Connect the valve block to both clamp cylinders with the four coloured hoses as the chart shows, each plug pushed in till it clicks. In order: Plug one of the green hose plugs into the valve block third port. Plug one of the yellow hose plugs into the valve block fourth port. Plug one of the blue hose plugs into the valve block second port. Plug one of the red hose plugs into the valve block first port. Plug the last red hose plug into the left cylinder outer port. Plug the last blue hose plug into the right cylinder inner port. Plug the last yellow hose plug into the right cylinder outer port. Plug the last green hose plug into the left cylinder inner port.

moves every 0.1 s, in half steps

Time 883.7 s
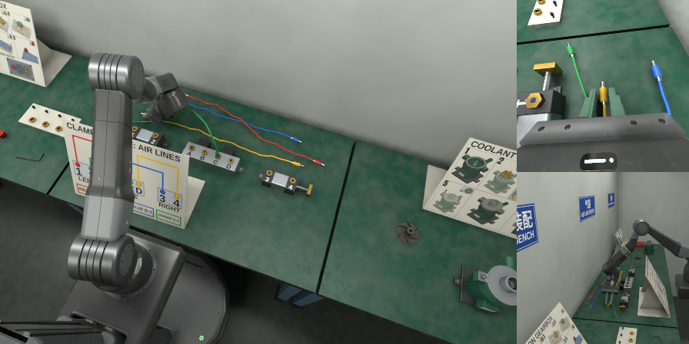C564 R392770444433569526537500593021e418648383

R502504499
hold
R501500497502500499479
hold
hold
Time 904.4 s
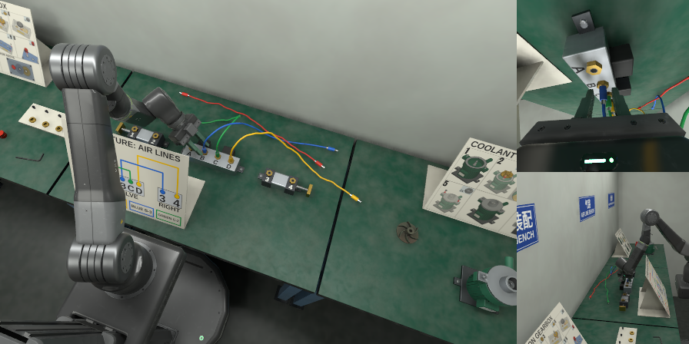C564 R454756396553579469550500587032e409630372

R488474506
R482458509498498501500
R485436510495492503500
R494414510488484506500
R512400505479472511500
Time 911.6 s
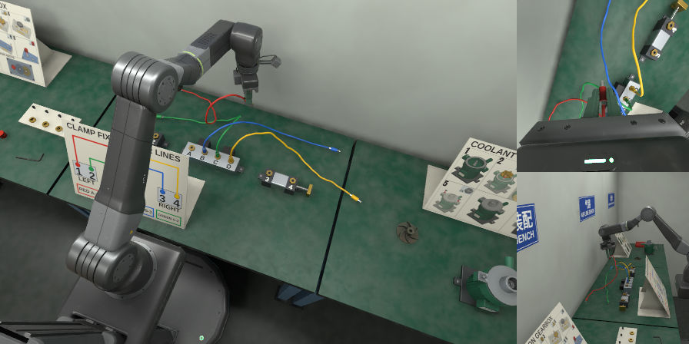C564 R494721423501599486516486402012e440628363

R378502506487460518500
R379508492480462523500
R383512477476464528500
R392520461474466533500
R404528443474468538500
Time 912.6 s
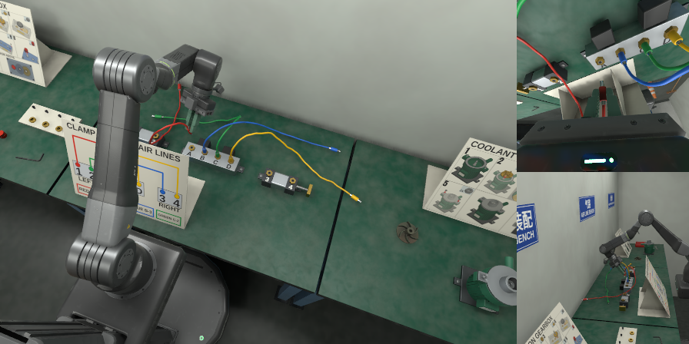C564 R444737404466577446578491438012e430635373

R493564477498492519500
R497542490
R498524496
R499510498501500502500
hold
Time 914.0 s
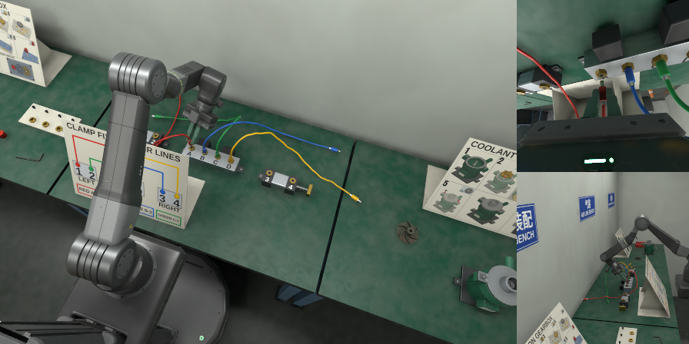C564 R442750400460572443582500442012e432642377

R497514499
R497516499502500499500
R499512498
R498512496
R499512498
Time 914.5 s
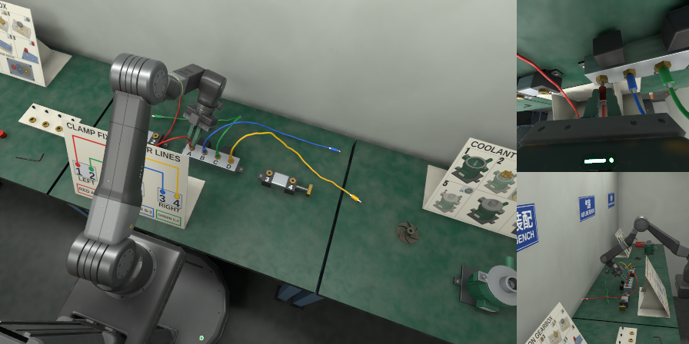C564 R442754400460572444582500442012e432644378

hold
R498506496
hold
hold
hold
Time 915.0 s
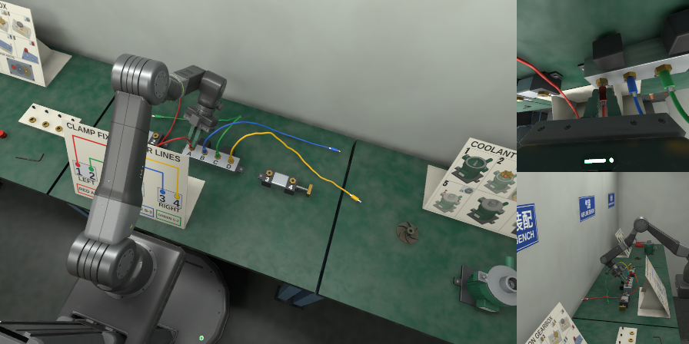C564 R442755400460572444582500442012e433645378

R499508498
R499518498
R499524498
R499526498
R499518498
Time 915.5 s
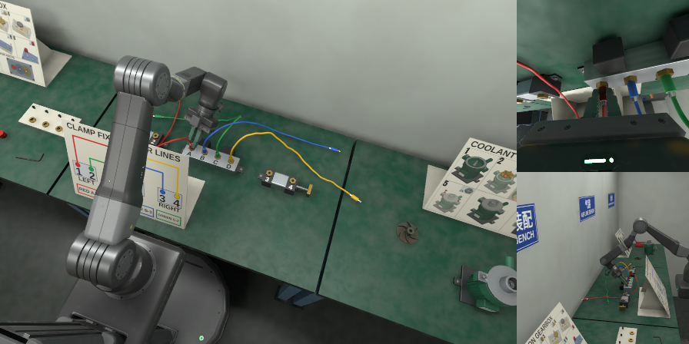C564 R442757400459571442582500442012e433647380

hold
R499512498
R499506498
R499500498
R499498498
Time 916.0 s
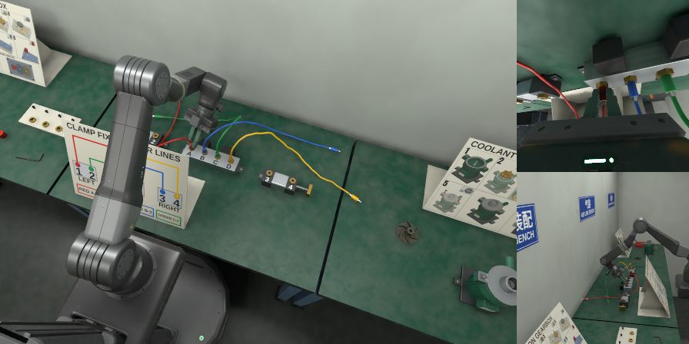C564 R442757400460572443582500442012e433647379

hold
hold
R499498498500500500520
hold
hold
hold
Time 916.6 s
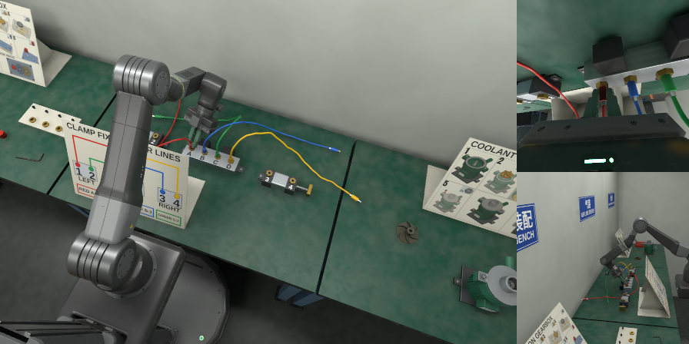C564 R442757400460572443582500442018e433646379

hold
hold
R503494501
R505488504
R508476512
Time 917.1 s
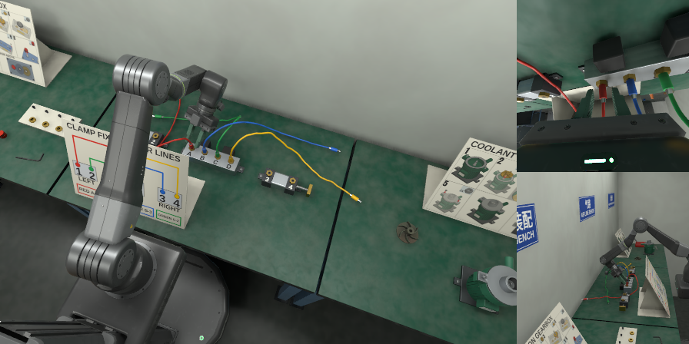C564 R443755401460572443582500442032e433646379

R512462519502500499500
R510440520505500497500
R504418516509500495500
R492400511514500493500
R480386506520500490500
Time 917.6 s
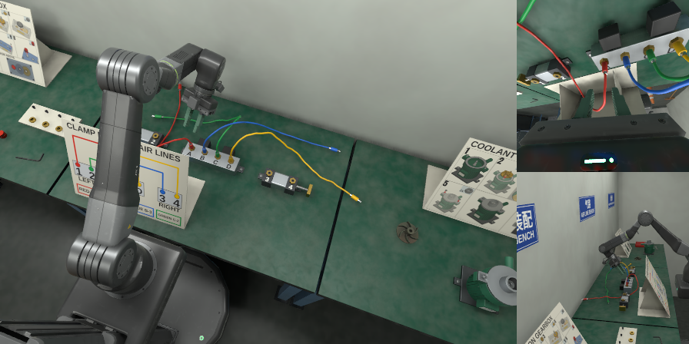C564 R444737406463577448582501442032e430634372

R471378504527498486520
R467376506534498483500
R463376510541498479500
R462378517547498474500
R457386526554498470500
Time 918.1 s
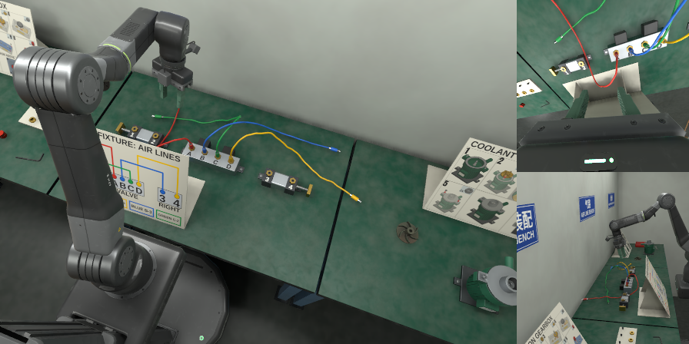C564 R434701410483597484583505445052e416607343

R456398536561498466500
R457416547569498463500
R458438555571496459500
R464462557564496463500
R471488553552498469500
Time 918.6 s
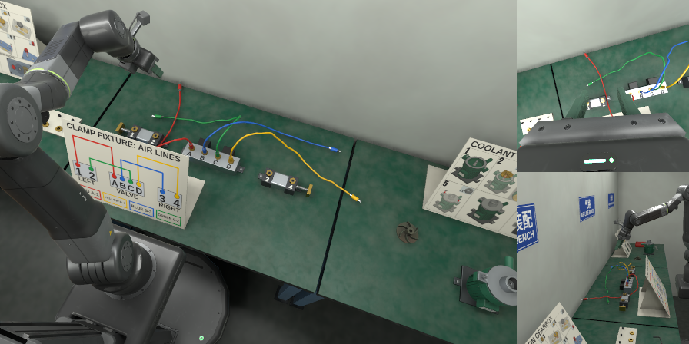C564 R423683424517589542587507452052e404595315

R477506552543498474500
R480512548540498477500
R482522545533498481500
R485532541524498486500
R489536539520498487500
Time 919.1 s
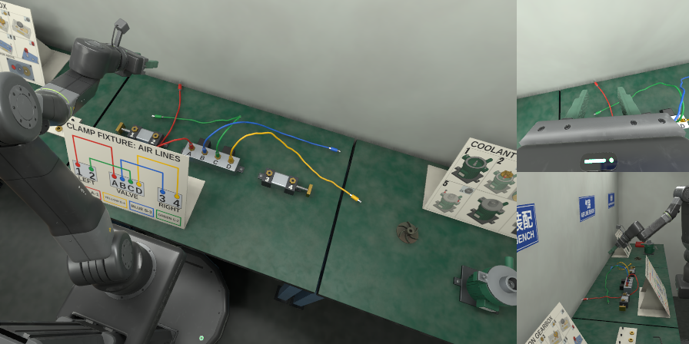C564 R417688436531568567589504455052e402597321

R490538539520498487500
R491558547520498486500
R491584561516498487500
R492606567512498492500
R497614564
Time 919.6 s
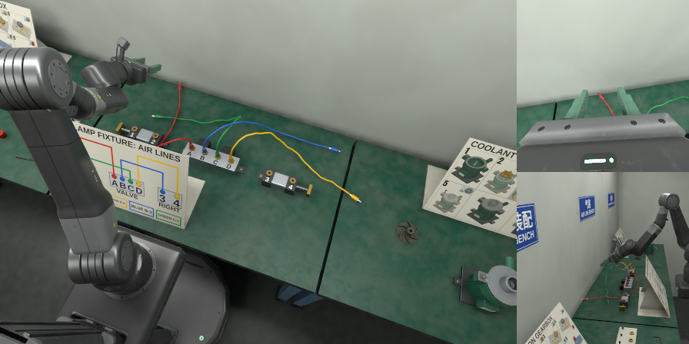C564 R414709452536555576590501457052e403607344

R502618557502498499500
R506620551501498497528
R509624545
R510624542
R509614536
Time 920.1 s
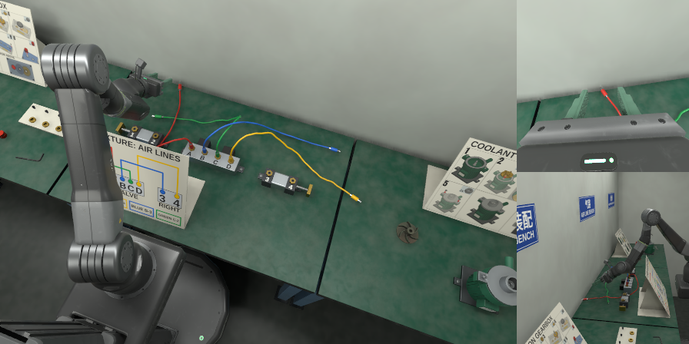C564 R415742465536554576591500458061e405630372

R510600529
R508578521
R506550512
R505526504
hold
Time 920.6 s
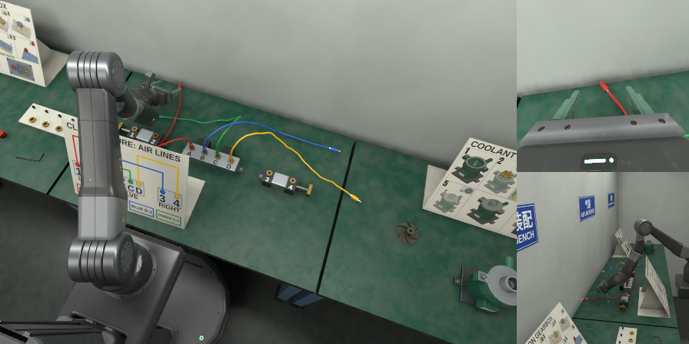C564 R416758470536554576591500457080e407645382

hold
hold
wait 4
R505504506500498500460
R510512515500496500460
R517522529498494501460
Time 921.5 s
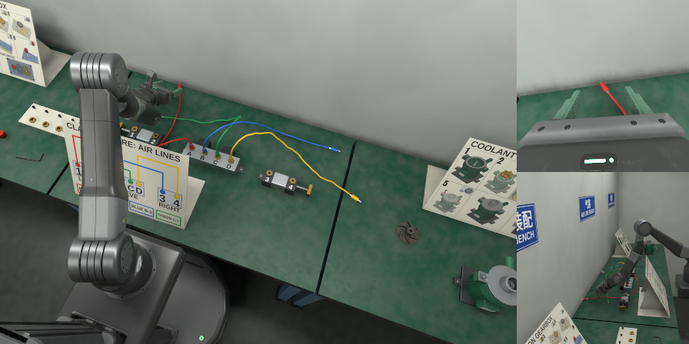C564 R417759472535554577591500459067e409647383

R521530541498490501465
R519534542500490500500
R517534534500490500500
R510528520
R506522508501498502500
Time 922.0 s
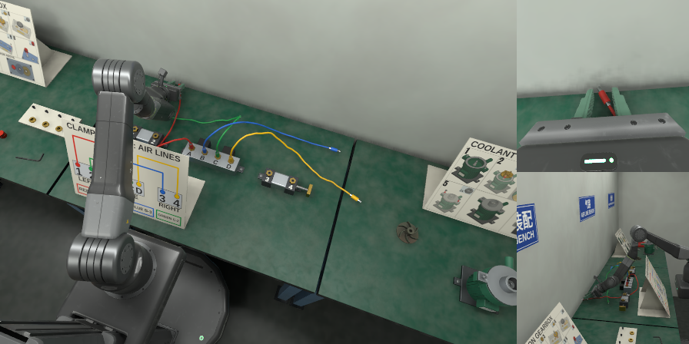C564 R422768481529555579594500466032e415658388

R501516502
R502508499
hold
R501500497
R499500498500500500468
R499498498
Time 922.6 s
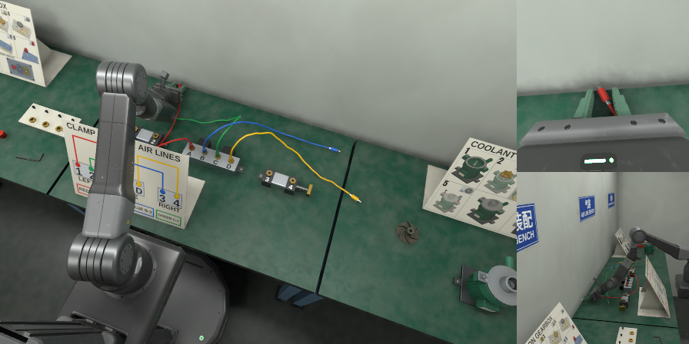C564 R422771482528555579594500466033e416660389

hold
hold
hold
hold
hold
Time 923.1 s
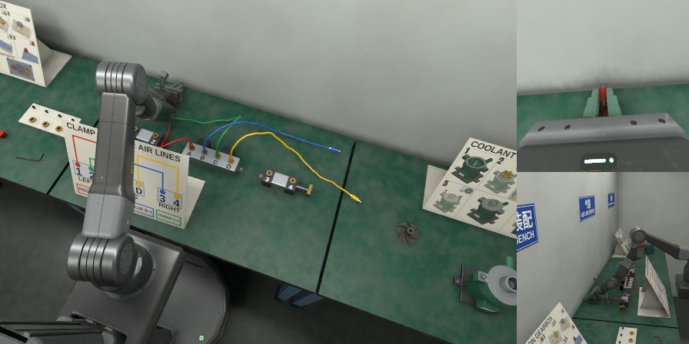C564 R422771482528555579594500466013e415660389

hold
hold
R499490494
R497480486
R491460473
R486438464
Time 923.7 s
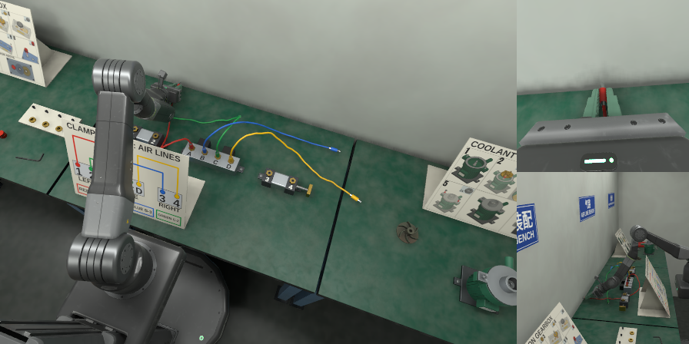C564 R421766479528555579594500466013e415655387

R483416457
R483402453
R480396452
R478394453499498498500
R480392452
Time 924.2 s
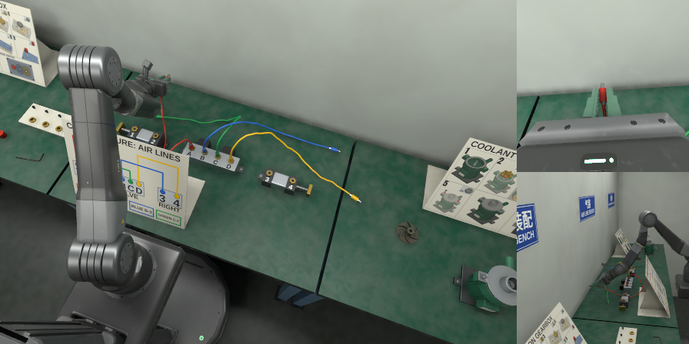C564 R416743468528555579594500467013e410631372

R479392450
R475392447
R475394447
R476396445
R475400443497500499500
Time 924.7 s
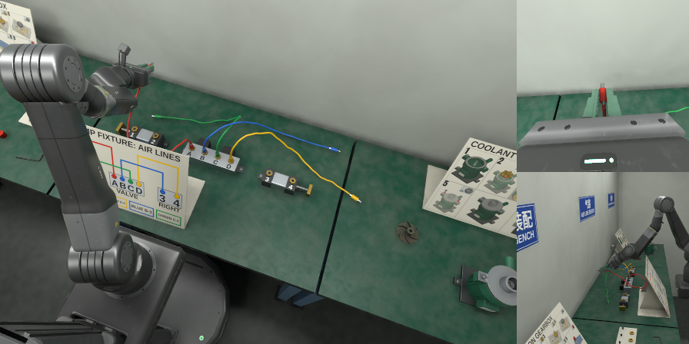C564 R409714454528555579595500467013e404609349

R474406444493500499500
R475416446487500502500
R477432451484500504500
R482454460482500505500
R484468468478502505500
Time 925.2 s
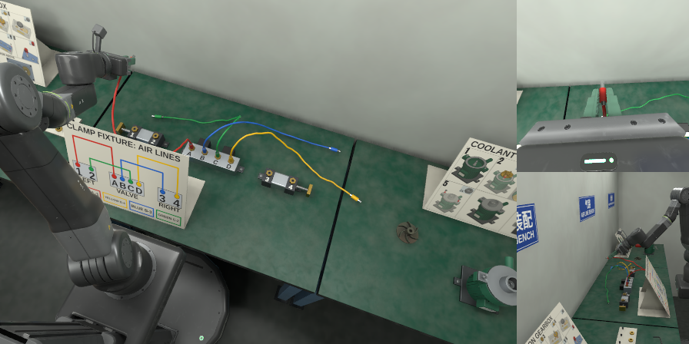C564 R402691439525564572595498468013e398598326

R484470468476502506500
R482474464474500506500
R482482460464500509500
R477490455451500514500
R473502455444498517500
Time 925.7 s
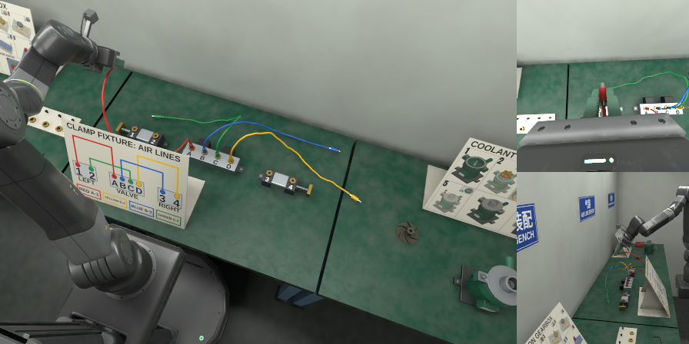C564 R397685430520582553595497469013e397596318

R471532456432498521500
R473560460424498523500
R477586472426498522500
R483602480432500521500
R489614488442500518500
